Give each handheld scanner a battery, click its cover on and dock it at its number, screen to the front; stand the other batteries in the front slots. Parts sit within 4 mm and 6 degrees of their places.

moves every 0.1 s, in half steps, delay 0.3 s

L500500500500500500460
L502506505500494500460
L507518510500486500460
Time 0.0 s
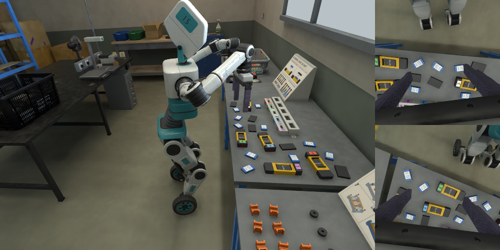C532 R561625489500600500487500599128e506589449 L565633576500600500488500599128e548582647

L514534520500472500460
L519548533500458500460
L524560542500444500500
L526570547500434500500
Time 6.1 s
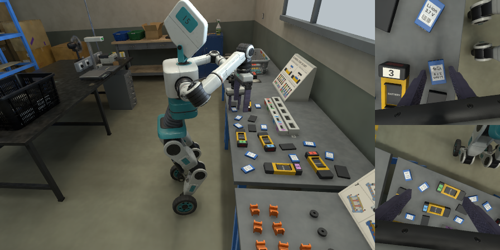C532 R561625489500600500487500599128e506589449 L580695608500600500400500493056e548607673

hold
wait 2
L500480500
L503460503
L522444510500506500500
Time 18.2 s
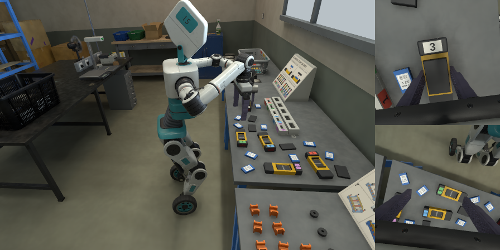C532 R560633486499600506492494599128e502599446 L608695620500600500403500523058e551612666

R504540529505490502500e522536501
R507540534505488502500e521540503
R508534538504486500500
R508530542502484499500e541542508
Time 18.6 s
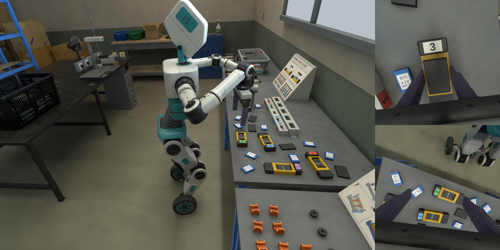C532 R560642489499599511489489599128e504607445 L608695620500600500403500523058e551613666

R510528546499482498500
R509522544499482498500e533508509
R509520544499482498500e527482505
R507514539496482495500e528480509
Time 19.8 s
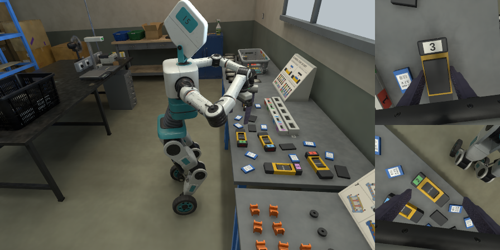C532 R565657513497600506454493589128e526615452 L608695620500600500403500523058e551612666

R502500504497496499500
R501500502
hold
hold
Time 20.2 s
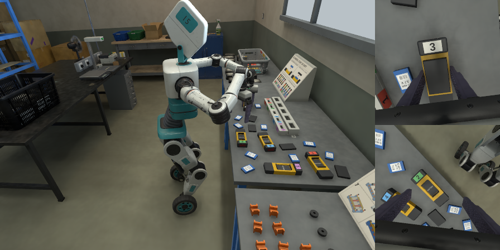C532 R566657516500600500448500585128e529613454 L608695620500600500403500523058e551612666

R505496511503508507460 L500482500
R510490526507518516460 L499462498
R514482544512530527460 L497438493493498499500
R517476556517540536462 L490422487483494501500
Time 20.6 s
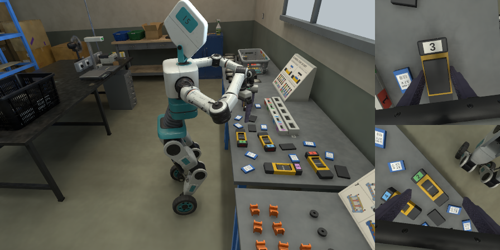C532 R566657516500600500447500585128e530613454 L608695620500600500403500523058e551612666

R518472564520548544500e547498536 L481412473466490502500
R522470567523552546500e538498531 L472414458451486503500
R522468567523554546500 L463416449440482503500
R522468567522554547500 L463418447434480504500
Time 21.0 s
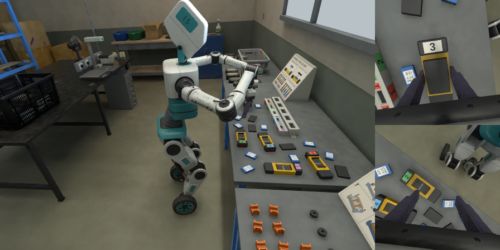C532 R568655523485599508463487592090e539614460 L608686619501600496402501522058e549607670

R524468566522554547500 L463418447431480503500
R525468565523554546500 L463422449432480505500
R526468563523554546500 L468426453438482504500
R529466564523554546500 L474434461446484503500
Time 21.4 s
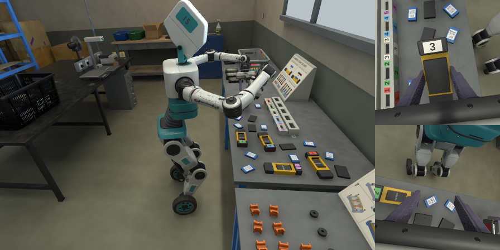C532 R574647539458582539516464592085e547615467 L600665608502589454400505507058e540609686

R534466564523554546500 L479452472461488502500e465524529
R536464565523554546500 L486468484475494503500e479514516
R538464568523554546500 L494484492487498501500
R539466572523552546500e482512484
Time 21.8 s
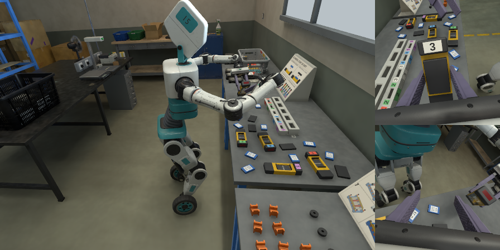C532 R580640553455557569563465569085e548619468 L593650599509559420400502491058e529618699

R536470574522546543500e486510489
R531476574518540534500e495516498 L500498500
R517488562509526520500e502514505
R503498545504512509500e505506506
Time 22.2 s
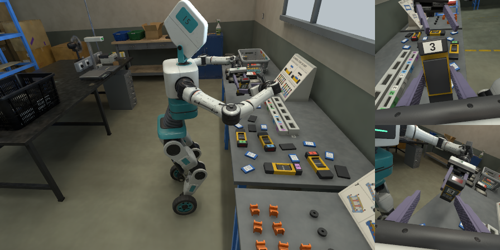C532 R588632568472529592593485533085e545623465 L591646596511550414401500488058e526620701

R497500523
R497500508
hold
hold
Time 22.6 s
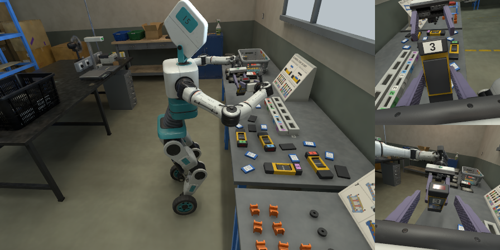C532 R593629581488518598599500513085e545626466 L591646596511550414401500488058e526620701

R498502514
R496506530
R494508545
R494510549
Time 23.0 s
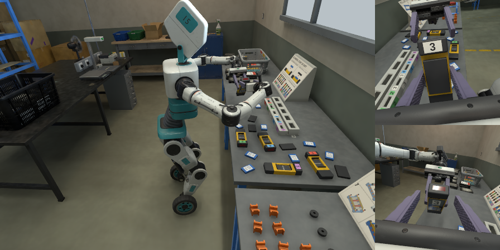C532 R593629582488517598599500512085e545626466 L591646596511550414401500488058e526620701

R494508545
R495506533502500499460
R498504519502500499460
R499502507500500500460
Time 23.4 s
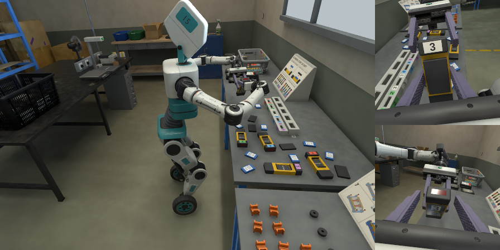C532 R592631592487517598599500513085e549627470 L591646596511550414401500488058e526620701

hold
R500498500500500500460
R500500500500500500460
R500500500500500500490
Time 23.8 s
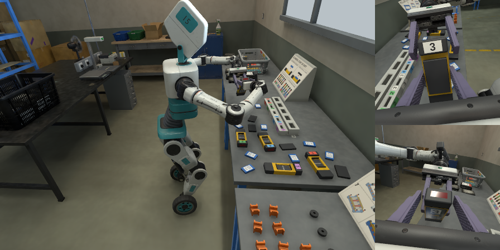C532 R591632596487517598599500513068e551628473 L591646596511550414401500488058e526620701

R500500500500500500490
R499500498500500500490
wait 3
L500500500500500500525
hold
R498498501
hold
R500496500
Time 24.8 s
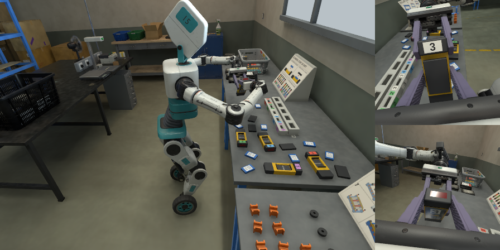C532 R591632595488517598599500512058e551628473 L591646596510550414401500488058e526620701

hold
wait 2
R508502488500504500500 L497490517
R520506476499510503500 L494476536
R546494475494526507500 L492460554
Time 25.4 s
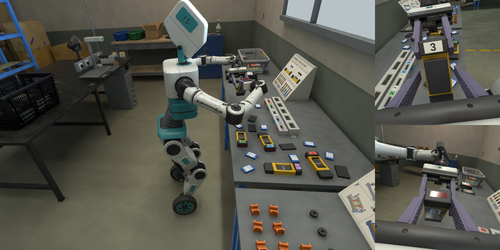C532 R591632595488517598599500513058e551628473 L591646596510550414401500488083e526620701

R570480481490544511500 L490450560
R583472484488554512500 L492454545
R586470485488554512500e497410488 L496466526e495492504
R579472486488550512500 L499476512e494488505
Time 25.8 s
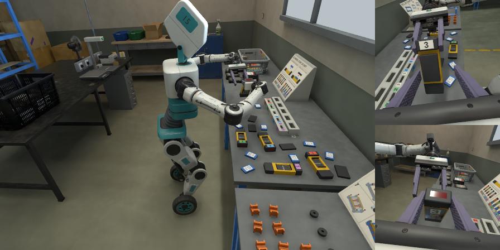C532 R596632592497519598600503503058e548626470 L590641603511550414401500488083e522618704

R565480488492542510500
R552488489493536508500
R550492490493534508500 L500500500
R549492491493532508500e492372554
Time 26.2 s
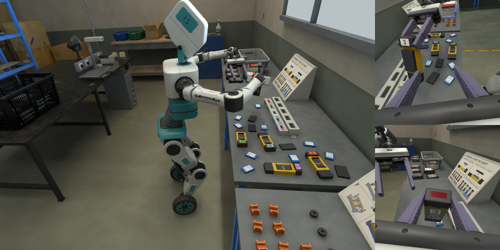C532 R616626588535531588591511460058e547608467 L589633610511550414401500488083e520616706

R542496492494528505500e484366571
R531502490494520505500e489418553
R529502487494520507500e504486518
R534498487496522506500
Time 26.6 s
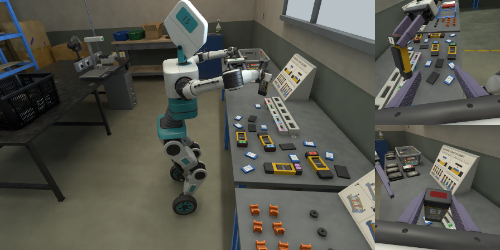C532 R626625586553538576578513439058e547584475 L589632610510550414401500488083e519615706

R534496489497522503500
R530498493497520503500 L500500500
R530500493495522504500
R552512485491536509500
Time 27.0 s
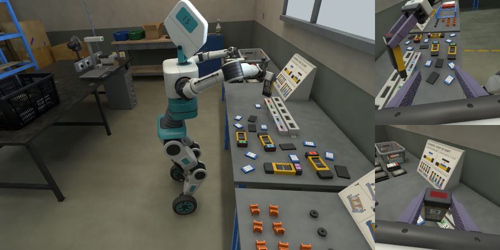C532 R633625584562543566568513428058e547577481 L589632610510550414401500488083e519615706

R581522476486556513500
R595536472485568516500
R594544470484570514500
R581550474486562513500
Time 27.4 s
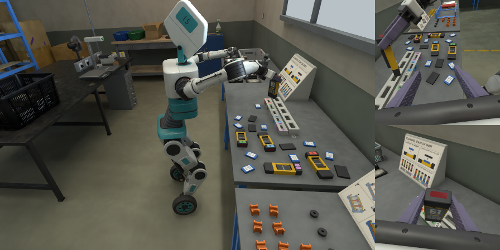C532 R643627581573551546548511413058e551578486 L589632610510550414401500488083e520615706

R563552480487552510500
R540548486492534506500
R517540494496516502500
R506522495
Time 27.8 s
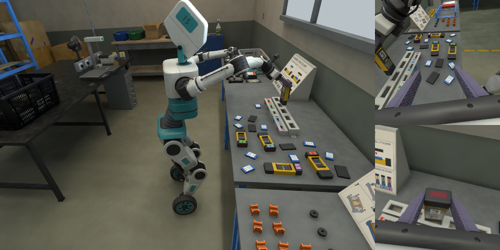C532 R662637575578563503501503400058e561580513 L589633610510550414401500488083e520615706

R501508497
R500498500500500500500
R498498501
R498500501
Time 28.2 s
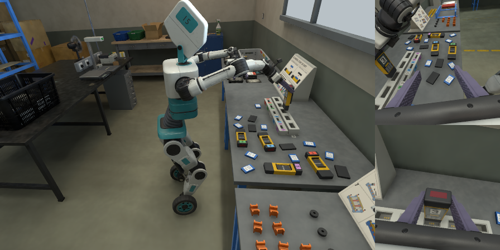C532 R666645574576564492489500401058e565586524 L589632610510550414401500488083e520615706

R494512501e499496503
R488526503
R489538505
R496546502
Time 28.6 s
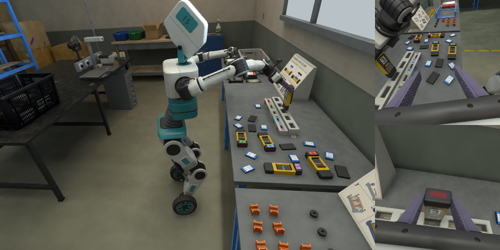C532 R666645574576564492489500401058e565586524 L589633610510550414401500488083e520615706

R498546501e511532495
R500540500498498501500e510532493
R500524500e505518498
R499508498
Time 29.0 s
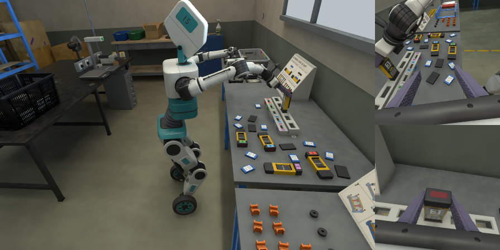C532 R664654574576564492489500401058e565588525 L589633610510550414401500488083e520615706

hold
hold
R498502501501500502522
hold
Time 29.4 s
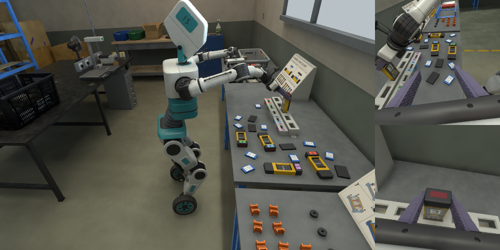C532 R664658574576564492490500401058e567593524 L589632610510550414401500488083e520615706

R498502501
hold
hold
hold
hold
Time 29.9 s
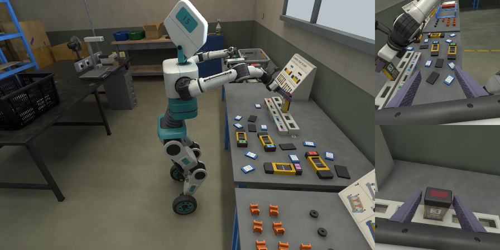C532 R664659574576564492490500401077e567593524 L589633610510550414401500488083e520615706

hold
R489484501
R476466500
R462446493498500501500
R452442482498498505500
R455464446499494512500
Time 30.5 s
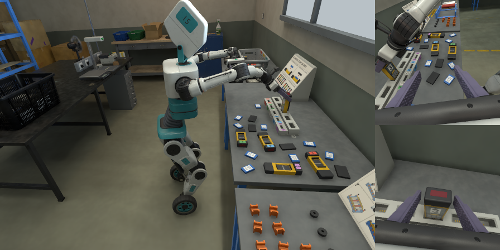C532 R663658574576565492490500401080e567592523 L589633610510550414401500488083e520615706

R461498410498490519476
R470522391497488521500
R472532385497488521500e471502399
R467534385496488524500
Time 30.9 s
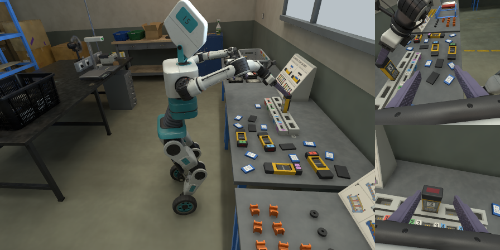C532 R654647569574567493492499400080e563583513 L589632611510550414401500488083e520615706

R462532388496488524500
R455534391497488521500
R451534393497488521500
R446532395495488522500e452536419
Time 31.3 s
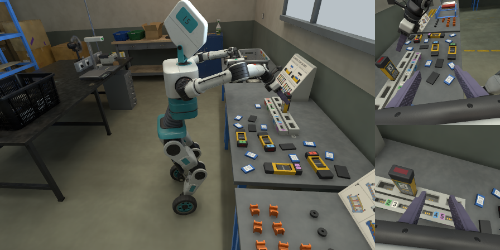C532 R647653545563578498502496400056e556583491 L589633610510550414401500488083e520615706

R441532395495488522500
R436532397497488521500
R432530399496490520500
R429528403496490520500
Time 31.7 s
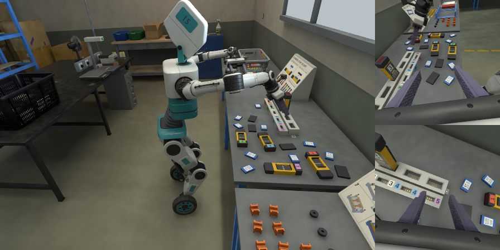C532 R638659524552586501511495401056e546589472 L589632610510550414401500488083e520615706

R426528406496490520500
R425528407496490520500
R420528407496490520500
R416526408496490520500
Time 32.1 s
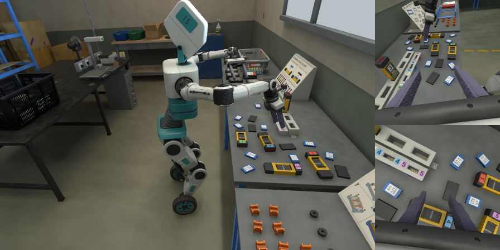C532 R621666500537593503521494402056e533597458 L589632610510550414401500488083e520615706

R415524411496490520500
R414524414495490518500
R413524415495490518500
R411524415495490518500
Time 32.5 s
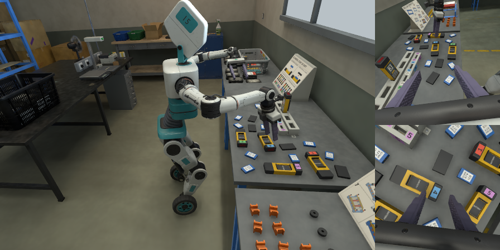C532 R603672480523597503530496405056e518606449 L589632610510550414401500488083e520615706

R410524418497492517500
R415528424497492517500
R425532433496492515500
R451532454496496511500
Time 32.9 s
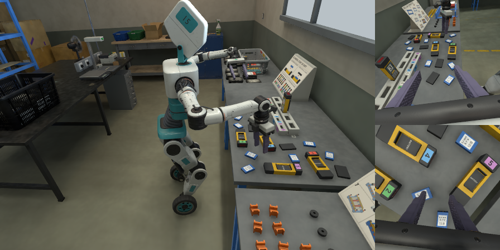C532 R584677461511599502538498407056e503616445 L589632610510550414401500488083e520615706

R473532475e487514501
R491520491
R499506498498500501500
hold
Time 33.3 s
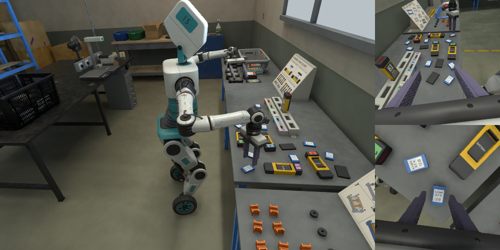C532 R568684448501600501543500410056e492622444 L589632610510550414401500488083e520615706

hold
R501516497
R501534497
R500540500
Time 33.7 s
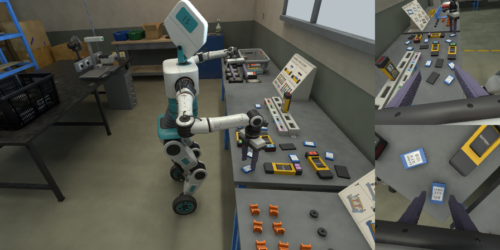C532 R567686447500600500543500410056e492623444 L589632610510550414401500488083e520615706

R500536500500498500460
R500522500500498500460
R500510500500500500460
R501502502499500498460
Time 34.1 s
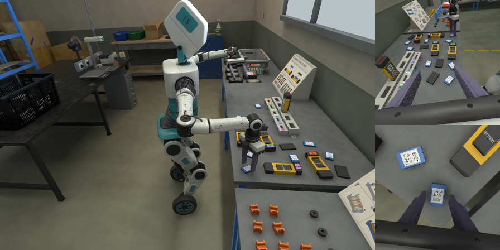C532 R567692447500600500543500410056e492622444 L589632610510550414401500488083e520615706

R500500500500500500490
R500500500500500500490
R500500500500500500490
hold
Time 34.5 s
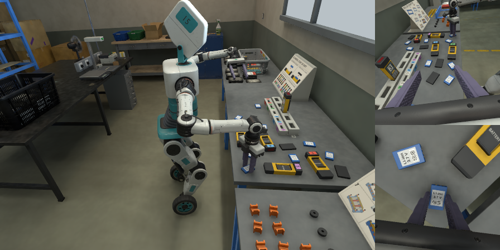C532 R567695447500600500544500410037e492622444 L589632610510550414401500488083e520615706

hold
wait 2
R500482500
R504462500500502500500
R525446497500510500500
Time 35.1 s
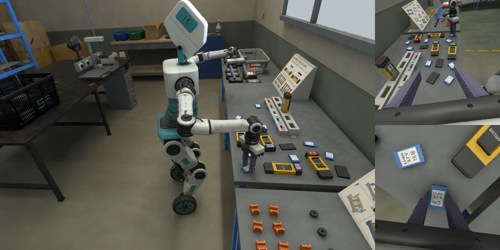C532 R567695447500600500544500410037e492622444 L589632610510550414401500488083e520615706

R553442496500520500500
R583452493500532500500
R603466490500540500500
R614480490500544500500
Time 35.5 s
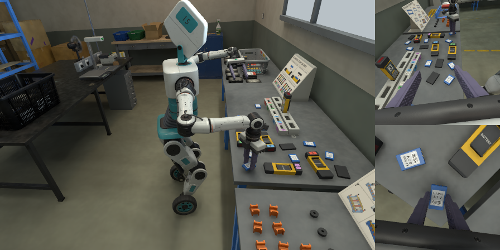C532 R569688446500600500541500409037e494621444 L589632610510550414401500488083e520615706

R614490490497546499500
R606498491497542499500
R593506491498536496500
R560520492498522496500
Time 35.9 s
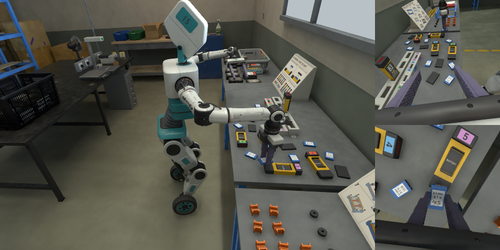C532 R587680445499600501518501402037e515609448 L589632610510550414401500488083e520615706

R529528496497510499500
R509520496499504498500
hold
hold
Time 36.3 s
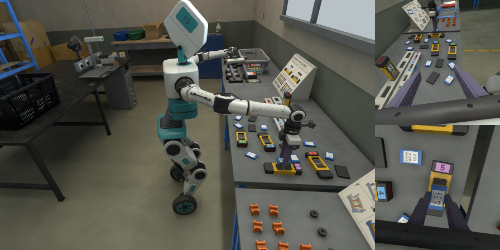C532 R609681443499600501488501401037e536606458 L589633610511550414401500488083e520615706

hold
R501512502
R499526503499500503500
R498532501
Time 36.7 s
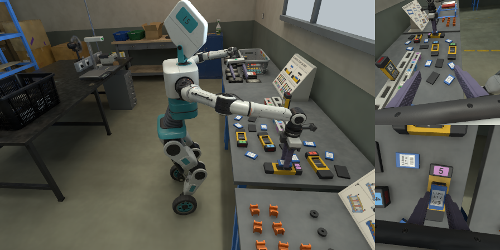C532 R610684443500600500486500401037e537607459 L589632610510550414401500488083e520615706

R498528501500500500500
R500516500
hold
hold
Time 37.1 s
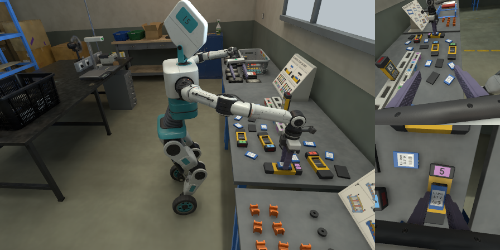C532 R610688443499600500486500401037e538608459 L589632610510550414401500488083e520615706

R500502500500500500514
hold
hold
hold
hold
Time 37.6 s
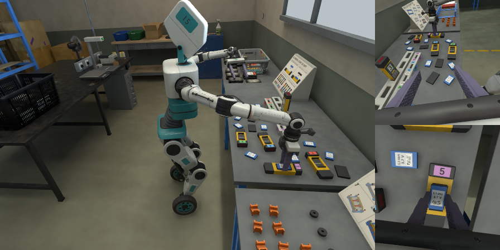C532 R610690443500600500486500401037e538609459 L589632610510550414401500488083e520615706

hold
R500484500e503488501
R500466500
R500444500
R499434498
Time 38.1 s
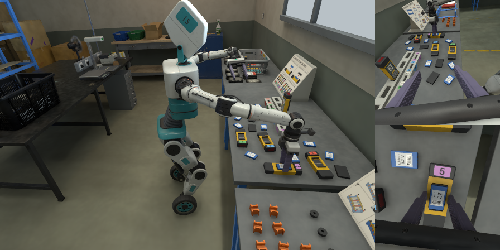C532 R610690443500600500486500401051e538609459 L589632610510550414401500488083e520615706

R500442500
R500460500
R500480500
hold
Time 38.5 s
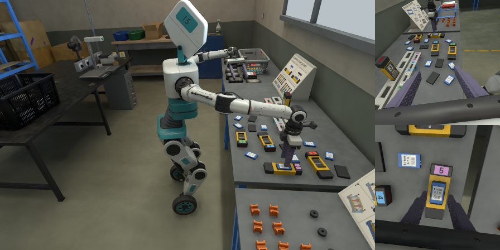C532 R610680443500600500486500401051e537605459 L589632610510550414401500488083e520615706

hold
hold
B500500498
B500500493
